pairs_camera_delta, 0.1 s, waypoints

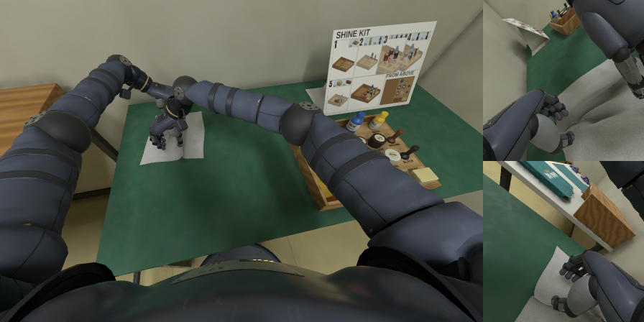R -249 -56 605, -1 54 84, -99 13 -9, 40, tips 15 19 124, 21 74 125, 4 74 125, -13 75 122, -27 77 110. L -273 -191 705, 2 54 84, -99 14 -7, 29, tips 15 -25 124, 21 -69 125, 4 -69 126, -13 -70 122, -27 -72 109. Base. Head -3 57. Camera 525, 0 -54 -84

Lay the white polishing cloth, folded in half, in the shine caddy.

R: position x=+0 y=+0 z=+0 rotation rx=+0.2 ry=+0.0 rz=-0.5 grip=+1 thumb thumb_x=+0 thumb_y=+0 thumb_z=+0 index index_x=+0 index_y=-2 index_z=+0 middle middle_x=+0 middle_y=-1 middle_z=+0 ring ring_x=+0 ring_y=+0 ring_z=+0 little little_x=+0 little_y=+0 little_z=+0 | L: position x=+1 y=-2 z=-1 grip=+7 thumb thumb_x=+0 thumb_y=+4 thumb_z=+0 index index_x=+0 index_y=-3 index_z=+0 middle middle_x=+0 middle_y=-3 middle_z=+0 ring ring_x=+0 ring_y=-4 ring_z=+0 little little_x=+0 little_y=-3 little_z=+0 | base forward=+0 left=+0 turn_left=+0.0 | head pan=-1.1 tilt=-1.1
